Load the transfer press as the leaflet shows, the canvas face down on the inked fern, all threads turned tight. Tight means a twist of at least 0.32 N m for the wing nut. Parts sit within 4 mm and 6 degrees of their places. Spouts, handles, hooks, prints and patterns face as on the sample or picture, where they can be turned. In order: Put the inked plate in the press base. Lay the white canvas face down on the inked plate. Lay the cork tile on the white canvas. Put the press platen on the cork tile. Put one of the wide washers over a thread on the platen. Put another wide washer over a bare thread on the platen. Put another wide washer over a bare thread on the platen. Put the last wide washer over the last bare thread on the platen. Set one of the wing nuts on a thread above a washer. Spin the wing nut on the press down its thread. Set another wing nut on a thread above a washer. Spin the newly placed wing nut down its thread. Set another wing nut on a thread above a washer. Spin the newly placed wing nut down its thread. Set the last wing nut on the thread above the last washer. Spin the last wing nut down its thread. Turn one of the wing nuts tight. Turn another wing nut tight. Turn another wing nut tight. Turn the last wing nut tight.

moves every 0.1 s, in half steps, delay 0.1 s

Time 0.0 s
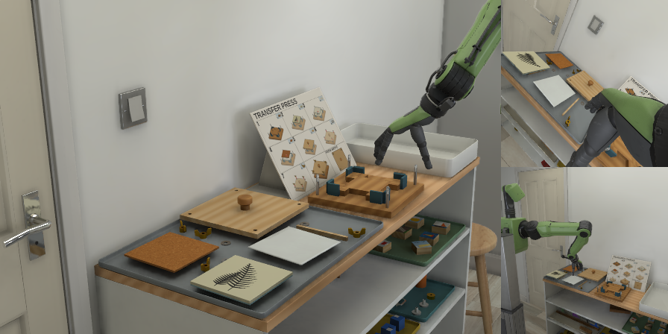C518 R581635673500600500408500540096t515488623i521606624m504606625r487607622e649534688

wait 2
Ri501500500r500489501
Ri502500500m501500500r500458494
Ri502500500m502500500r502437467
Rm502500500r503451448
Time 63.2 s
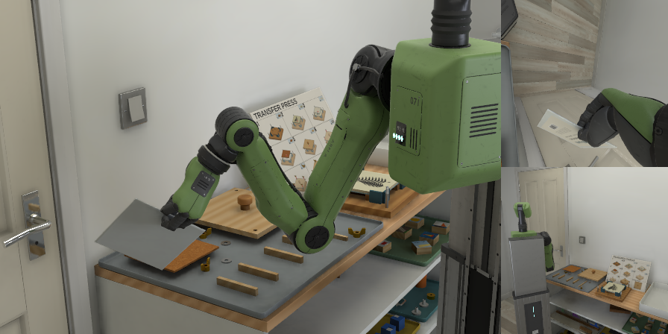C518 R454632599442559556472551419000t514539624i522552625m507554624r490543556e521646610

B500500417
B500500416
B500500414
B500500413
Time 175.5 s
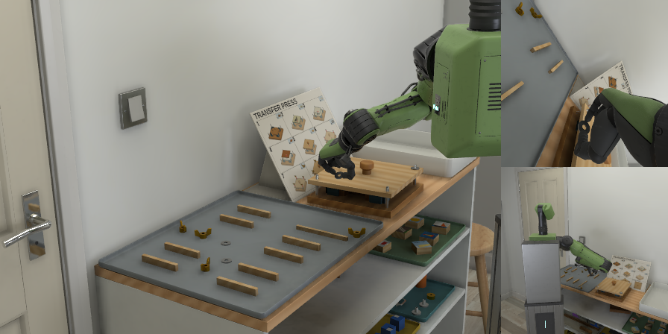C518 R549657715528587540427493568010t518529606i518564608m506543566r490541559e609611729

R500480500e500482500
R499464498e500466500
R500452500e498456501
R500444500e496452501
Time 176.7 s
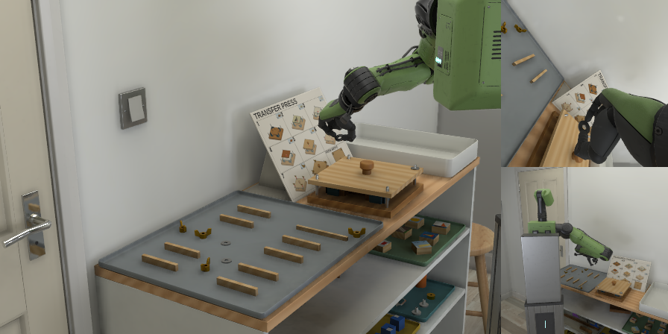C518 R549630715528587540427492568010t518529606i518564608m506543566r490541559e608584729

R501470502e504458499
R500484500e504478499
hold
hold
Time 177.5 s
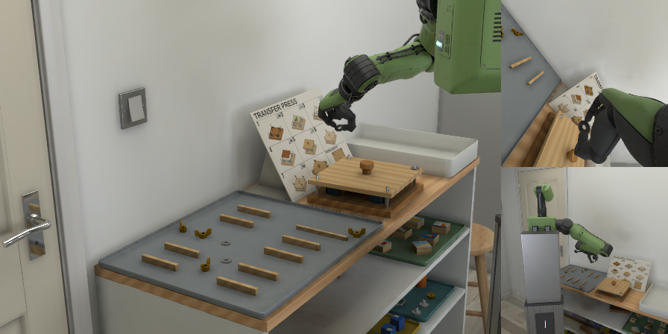C518 R549626715528588539428492569010t518529606i518564608m506543566r490541559e609578729

R542530508494528514500
R554546504489538520500
R568564504485550526500
R579576505482558531500
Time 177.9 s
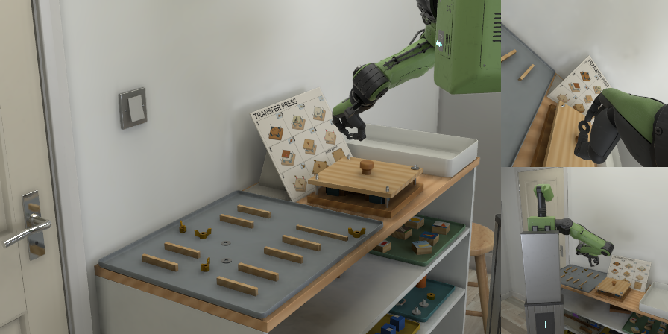C518 R562638716522595523455489589010t518529606i518564608m506543566r490541559e616575729

R582582508483564534500
R581584511485566534500
R571578512488560529500
R560568511491550524500
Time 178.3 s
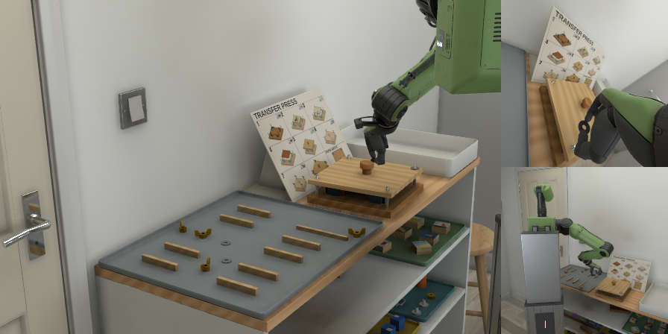C518 R576653718508599508495493600010t518529606i518564608m506543566r490541559e629574725

R540556507493536517500
R522542504495524510500
R511522501497512505500
hold
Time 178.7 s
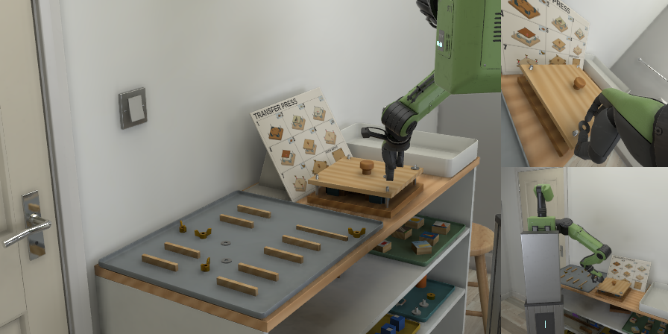C518 R582662719500600503515497599010t518529606i518564608m506543566r490541559e634577721

R499500498
R497500499500500500500
hold
hold
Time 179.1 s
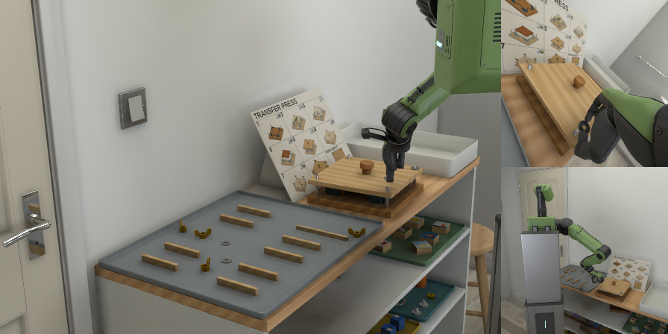C518 R582662719500600503516497599010t518529606i518564608m506543566r490541559e634577721

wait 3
R500506500500502500500
R498514501500504500500
R499518503500504500500
R499518503500504500500
R500516500498504501500
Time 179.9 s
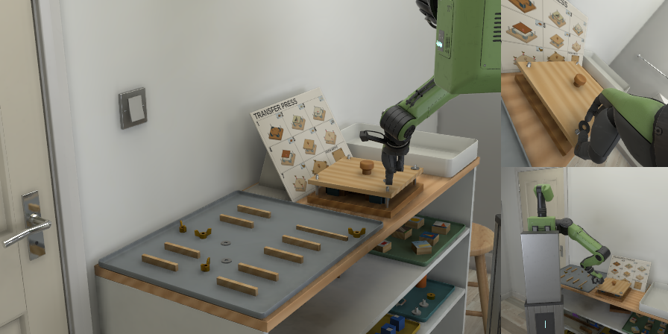C518 R582665719500600502518498598010t518529606i518564608m506543566r490541559e635580718

R499514498500504500500
R500508500500504500500
R500506500
R500506500500502500500
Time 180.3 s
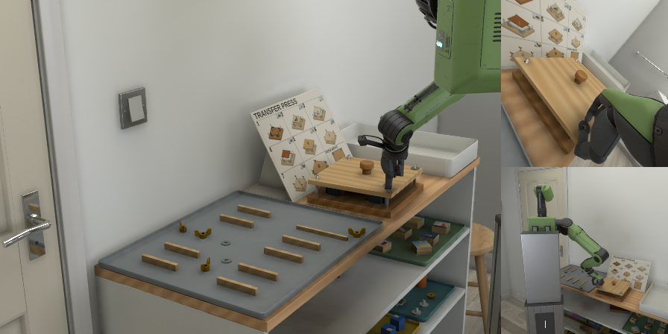C518 R582668719500600502521498598010t518529606i518564608m506543566r490541559e635582717

hold
R500502500500502500500
hold
hold
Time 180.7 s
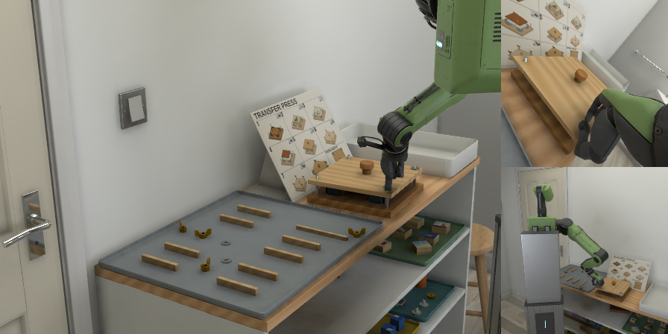C518 R582669719500600502522498597010t518529606i518564608m506543566r490541559e635583716

hold
R499506498500502500500t500501499i501498499
R499510498t500501500i500499500
R500508500500502500500t500498500i500502500
R500502500t499496501i499503500
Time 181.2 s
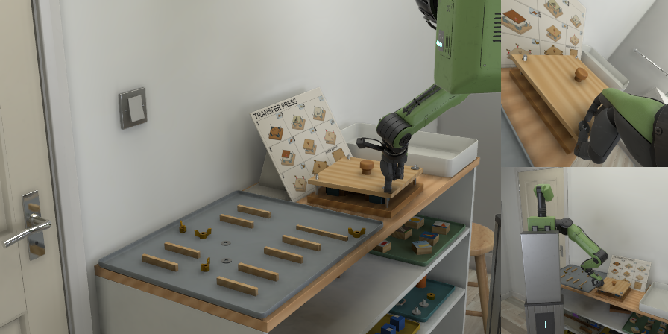C518 R582670719500600501524499597010t518529607i518564608m506543566r490541559e635584715

R500492500502498499500t499495500i499505500m500500501r500500501
R500482500502496499500m500500504r500499503
R502478499502494499500m500500506r500499505
R500476500502492499500i500501500m500500505r500499505
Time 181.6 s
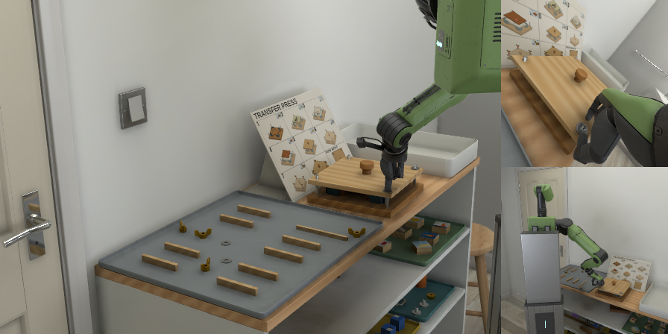C518 R582668719501600502522498598017t517524607i517569608m506543569r490541561e635582717

R500470500503490501500m500500504
R500466500503490501500
R500466500503490501500r500500501
R499468498502490499500
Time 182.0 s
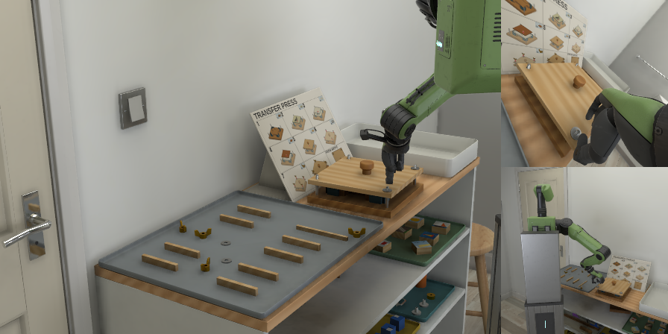C518 R582661720500600504515496599017t517524607i517569608m506543574r490540565e633575723

R501480497
hold
R500500500500500500500
hold
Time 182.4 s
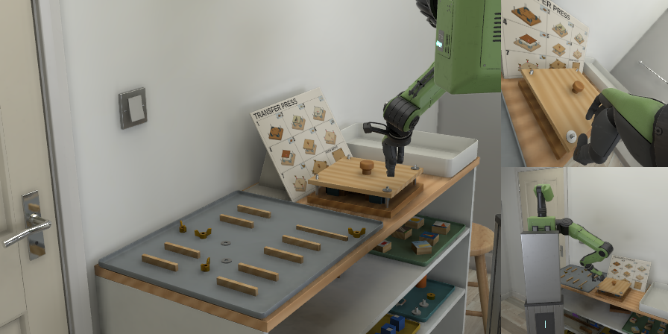C518 R582658720500600505511495599017t517524607i517569608m506543574r490540566e632572724

hold
R499500498
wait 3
R486490488497492499500
R467482475495480497500
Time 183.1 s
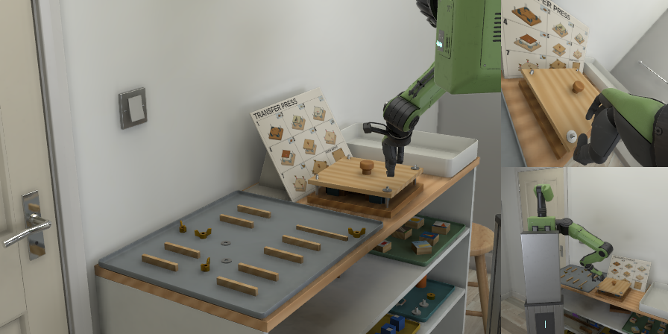C518 R581657718500600504509496599017t517524607i517569608m506543574r490540566e632573724

R443486463491470497500
R422498457489462497500
R405508450485454498500
R394514447485450500500
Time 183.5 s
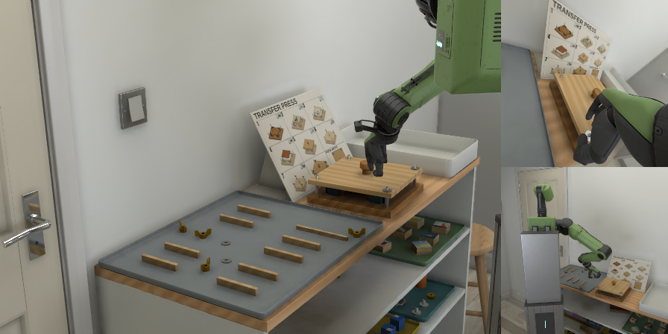C518 R563657708503600495478506597017t517524607i517569608m506543574r490540566e629581721

R389518444486448502500
R389518444489450505500
R389518444492450507500
R386520443494450508500
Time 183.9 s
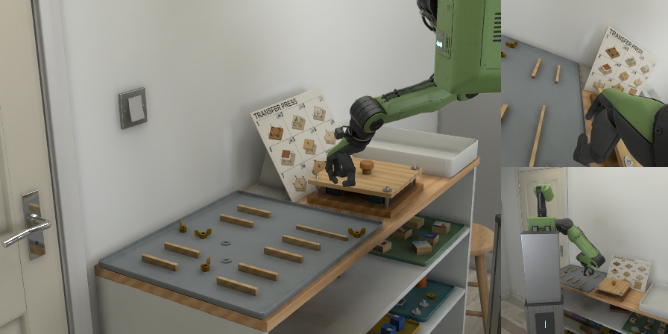C518 R542660697503599489448511585017t517524607i517569608m506543574r490540566e622598709

R388522443497452509500
R390522442499454509500
R393524439500454508500
R394524434503454510500
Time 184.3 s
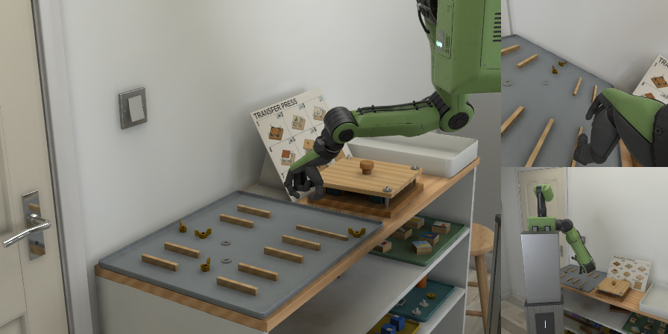C518 R518665685502599488422509562017t517524607i517569608m506543574r490540566e610613693

R397526431505454509500
R398528429506456506500
R402530426506458506500
R405530425508458506500
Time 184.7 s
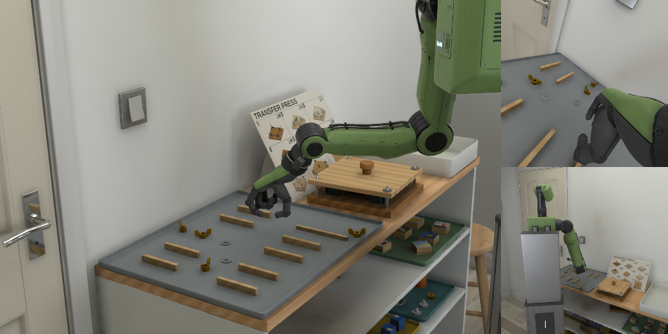C518 R496671670500600492406503534017t517524607i517569608m506543574r490540566e593620676

R412530425510460505500
R422530430510464505500
R439528444508472504500
R457526461504482501500
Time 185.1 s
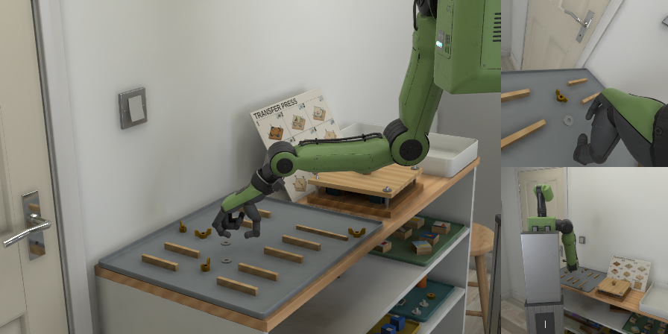C518 R479677656498600498400498508017t517524607i517569608m506543574r490540566e577620663

R475524480501492497500
R489522493501496497500
R496514499
hold
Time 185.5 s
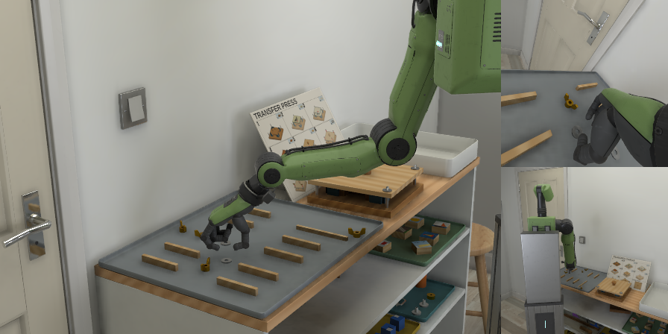C518 R476682653500600500400500504018t517524607i517569608m506543574r490540566e572619660

hold
hold
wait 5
R500510500
R500520500499502498500
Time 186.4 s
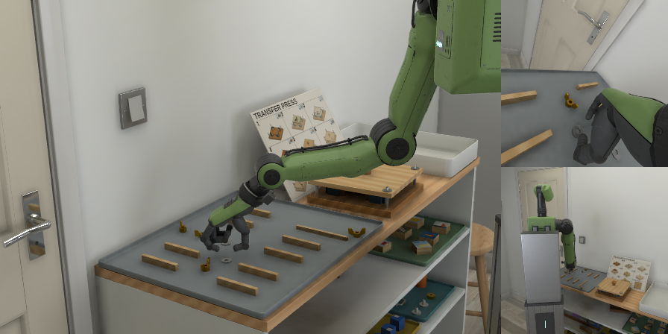C518 R476682653500600499400500504018t517524607i517569608m506543574r490540566e572619660

R497520499
R497514499
R500512500
R502510499
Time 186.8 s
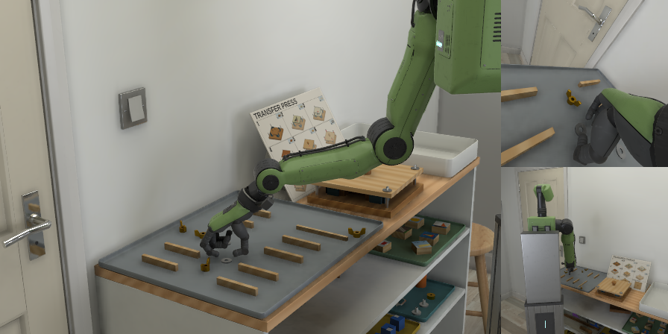C518 R475686653500600499400500504018t517524607i517569608m506543574r490540566e570618660

R500510500500500500500
R500510500
R500510500
R500508500
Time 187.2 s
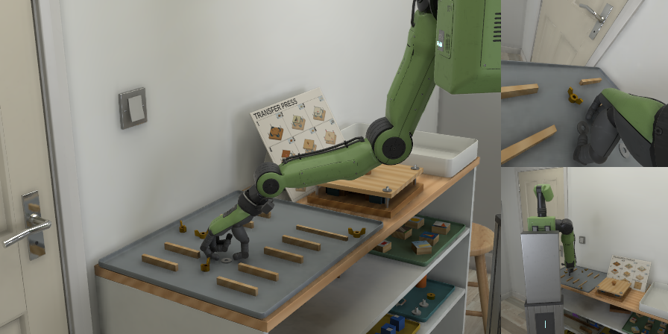C518 R476688653500600499400500504017t517524607i517569608m506543574r490540566e569618660

R500506500
hold
hold
Rt501505500i500496501
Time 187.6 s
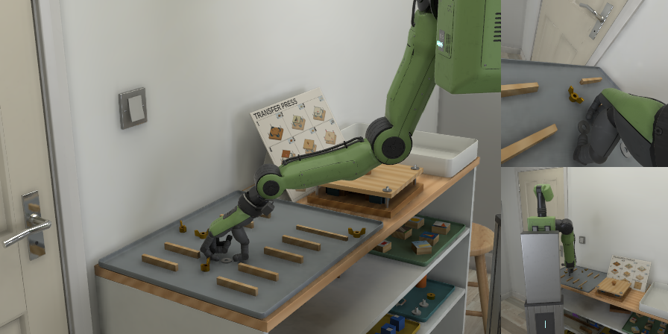C518 R475688653500600499400500504017t517524606i517569607m506543574r490540566e569618660

hold
Ri501496501
Rt500502500i500495500
Rt500502500
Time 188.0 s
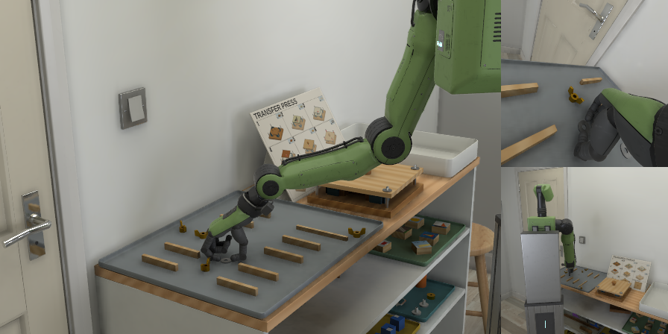C518 R475688653500600499400500504010t517529606i518564607m506543574r490540566e569618660

Rt500498500i500500501
Rt500500499i500498499m500500499r500500499
Rt500501499m500500497r500500497
Rt500503499i500497499
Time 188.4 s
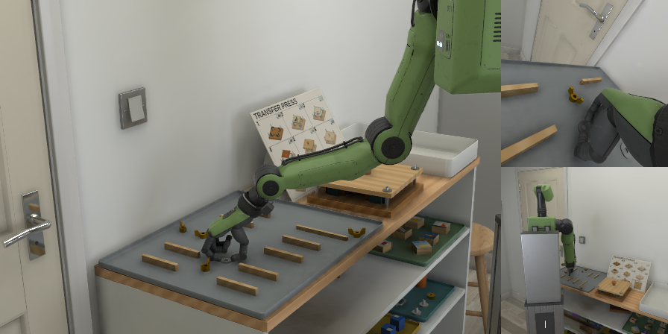C518 R475688653500600499400500504010t517528606i518563607m506543573r490540565e569618660

Rm500500497r500500497
Rm500500497r500500497
Rm500500497
Rt500501499m500500497r500501498
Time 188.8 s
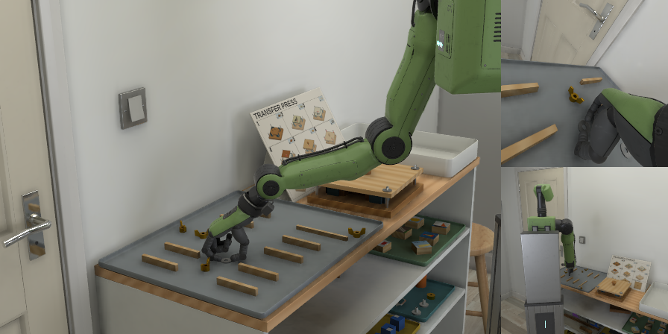C518 R475688653500600499400500504010t518529606i518564607m506543569r490540561e569618660

hold
R502502499
R502498499m500501499r500501499
R500494500
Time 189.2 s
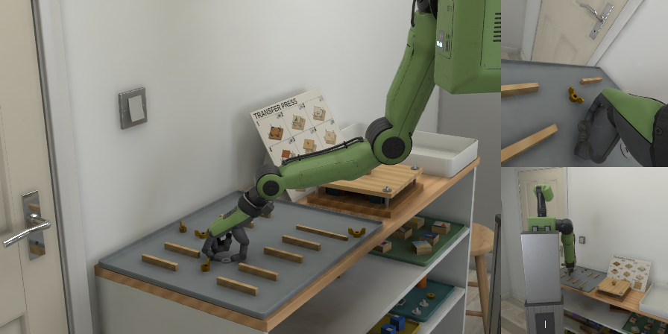C518 R475688653500600499400500504010t518529606i518564607m506544567r490541560e569618660

R500490500
R500488500
R501488502
R500486500
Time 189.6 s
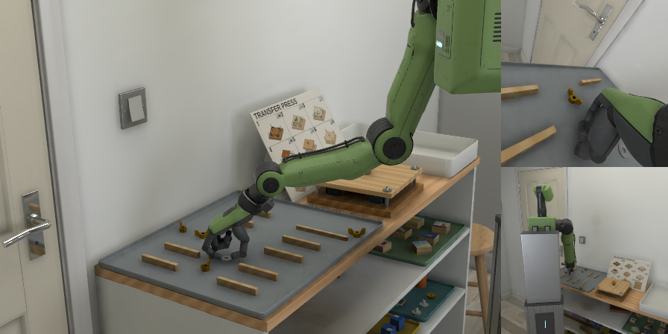C518 R475686653500600499400500504010t518529606i518564607m506544566r490542559e570618660

R500486500
R500482500
R500474500
R500468500
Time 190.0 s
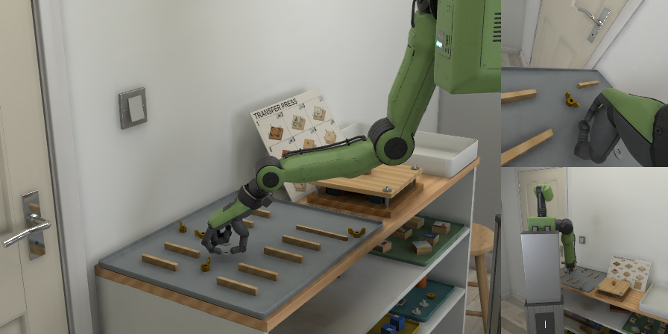C518 R475682653500600499400500505010t518529606i518564607m506544566r490542559e571618660

R500468500
R502476499500500500500
hold
R500498500
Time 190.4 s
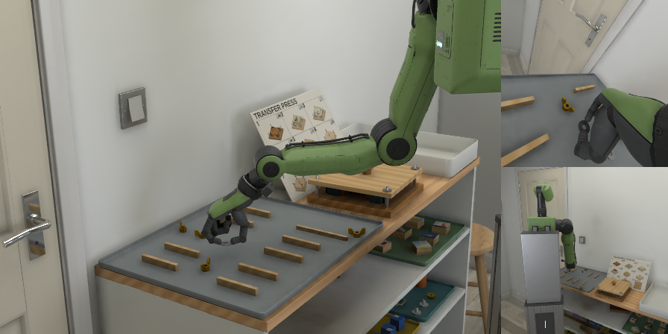C518 R476677653500600499400500505010t518529606i518564607m506544566r490542559e572619661

hold
hold
R505490503499502503500
R514480510499506503500
R528478537497514505500
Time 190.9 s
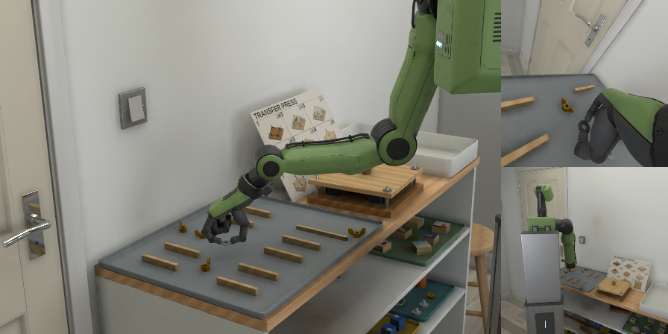C518 R476676654499600499400499506010t518529606i518564607m506544566r490542559e574619662

R539482565498522507500
R551484591498526507500
R555482604499530509500
R561482609499530509500
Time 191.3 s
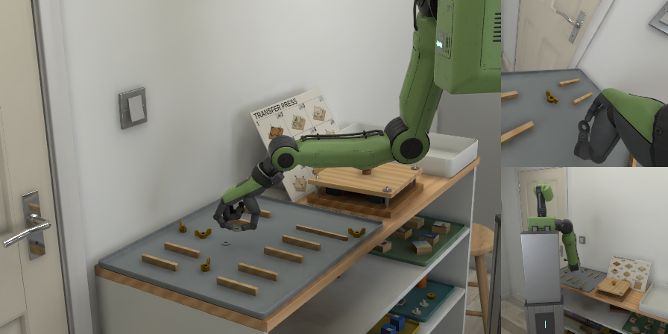C518 R486671672493600498403494525010t518529606i518564607m506544566r490542559e587620675

R563482608500528508500
R564480606500526506500
R566480605500524506500
R568480605501522504500
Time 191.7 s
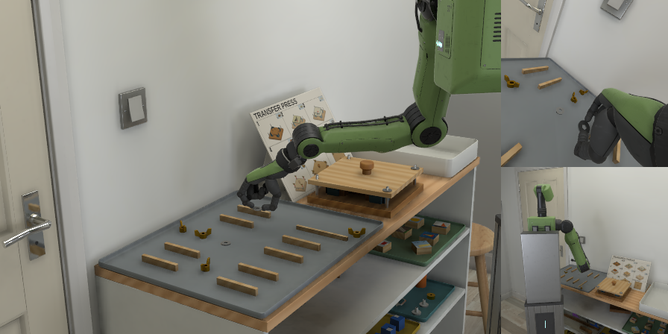C518 R498668691488599499409490541010t518529606i518564607m506544566r490542559e601612696

R569480602501520504500
R571482600501518502500
R571482600501518497500
R569484596503516495500
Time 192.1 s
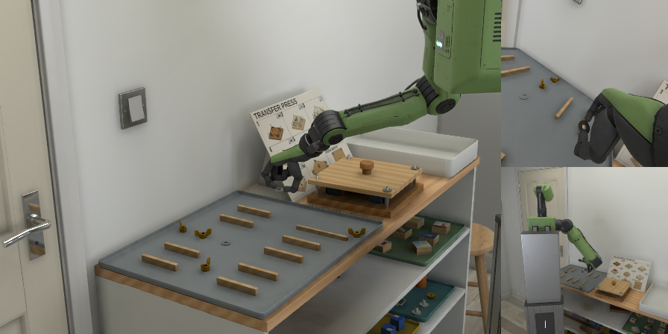C518 R513664713486599501416488553010t518529606i518564607m506544566r490542559e611594717

R566486591500516494500
R565490589500516494500
R563494587500516492500
R558500580498516492500
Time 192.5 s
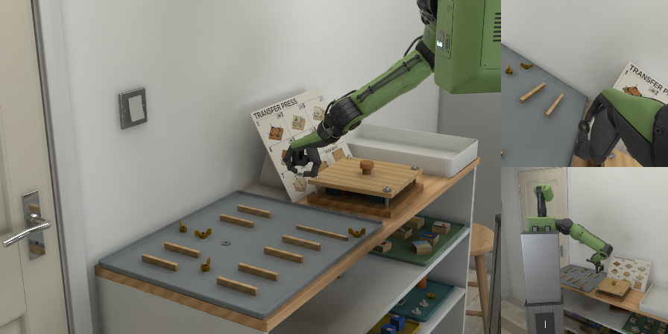C518 R527661733491600503422491562010t518529606i518564607m506544566r490542559e610570733

R551504570498516492500
R540508555498512494500
R527508540499508496500
R515504522t499501499i501496498
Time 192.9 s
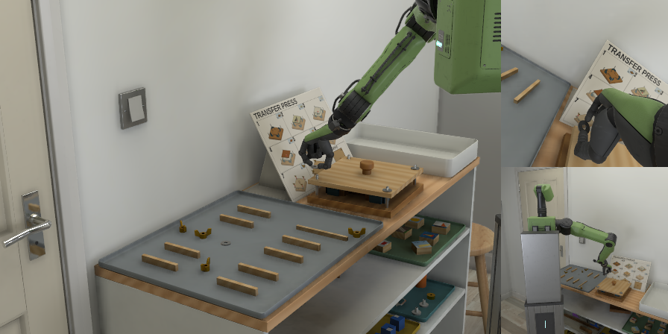C518 R537662746496600501428496570010t518529606i518564607m506544566r490542559e606560737

hold
hold
hold
hold
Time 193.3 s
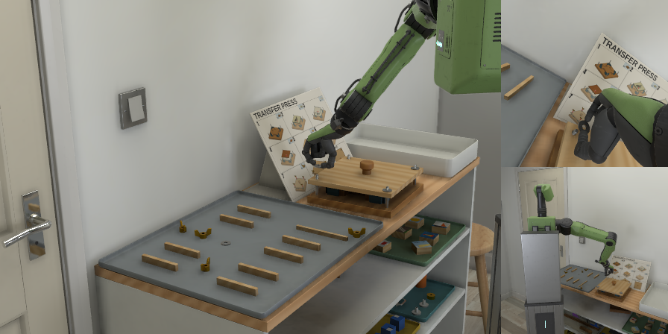C518 R538662748496600501429496570010t517529606i518564607m506544566r490542559e605559737

hold
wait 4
R500504500
R498510501
R498512501503498501500
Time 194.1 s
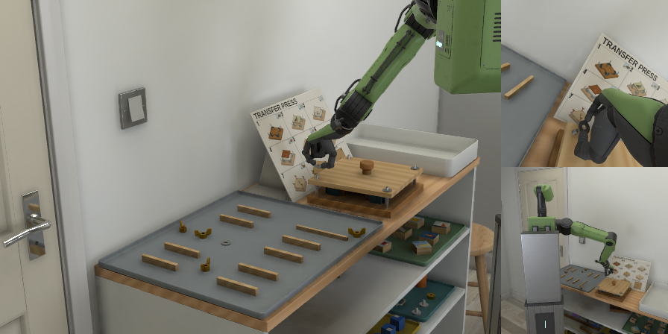C518 R538663748496600502429496570010t517529606i518564607m506544566r490542559e607561737

R496512499
R496512499501498502500
R497514497
R497512497
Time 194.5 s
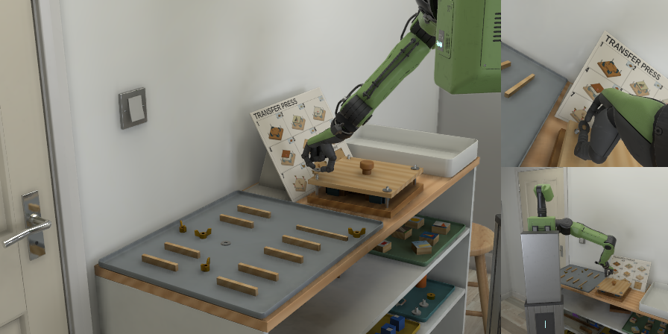C518 R537666748495600502428495569010t517529606i518564607m506544566r490542559e610567734

R499512498502500499500
R499510498
R498506501502500499500
R498504501502502499500
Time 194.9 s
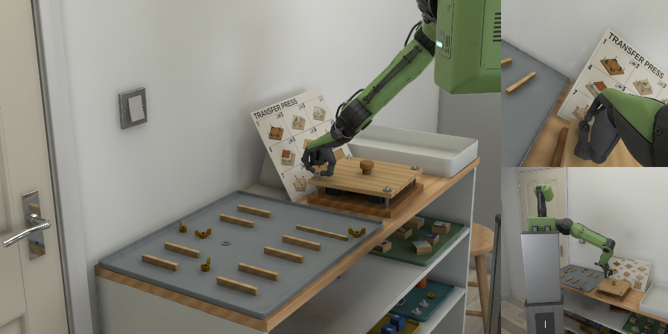C518 R537668748495600503428494569010t517529606i518564607m506544566r490542559e612571732

R500504500
R500504500500502500500
hold
hold
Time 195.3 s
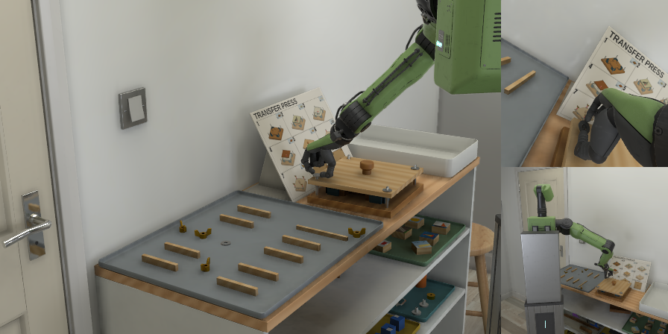C518 R537669748495600504429494570010t517529606i518564607m506544566r490542559e612573731

hold
R500504500500502500500t499501500i500498500
R499510498500504500500t500499500i500499500
R499508498500504500500t500498500i500502500
Rt500497500i500504500
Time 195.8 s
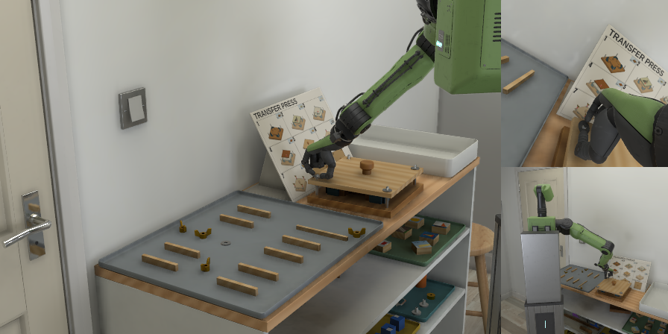C518 R537670748495600504430493571010t517528606i518563607m506544566r490542559e613575730

R500494500t500496500i500506500m500500502r500500501
R501488502500498500500i499504500m500499505r500499504
R501484502500496500500m500500505r500499505
R500486500499494498500m500500505r500499505
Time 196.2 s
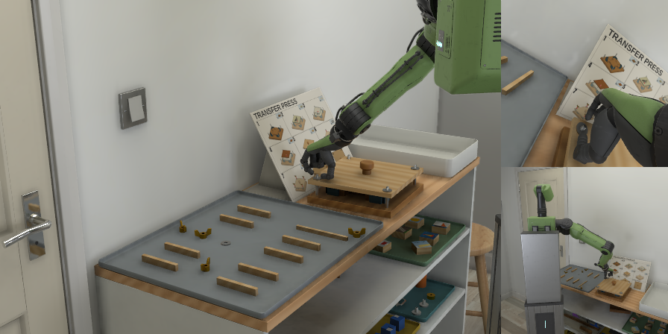C518 R537669748495600504430494571017t517524606i517569607m506544570r490541562e612572732

R499486498
R499486498499496498500m500500502
R501484502499500498500m500500501r500500501
R504482505501502497500m500500501
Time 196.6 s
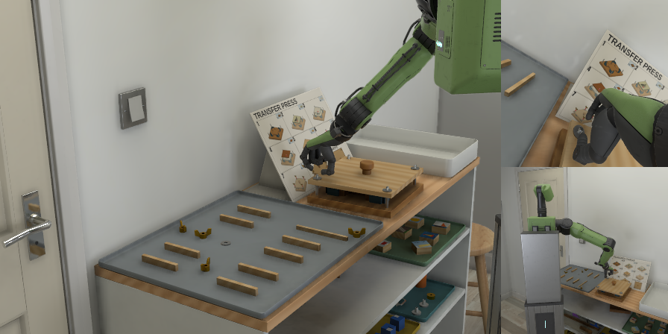C518 R537666748496600504428494569018t517524606i517569607m506544573r490540565e610567735

R501478504501504497500
R501476502
R500478500501504497500
R501480496
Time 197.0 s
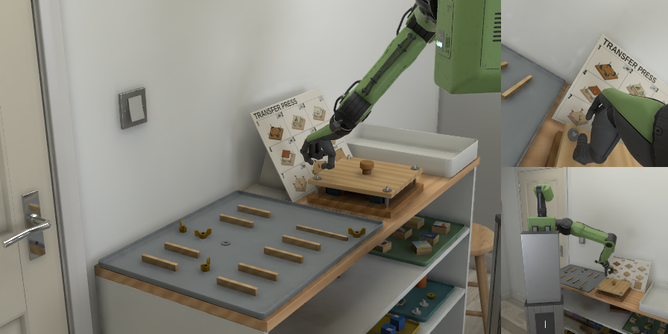C518 R537661749497600505430494571018t517524606i517569607m506544574r490540566e604558738

R500484494499504498500
R500488494
R501492496
hold
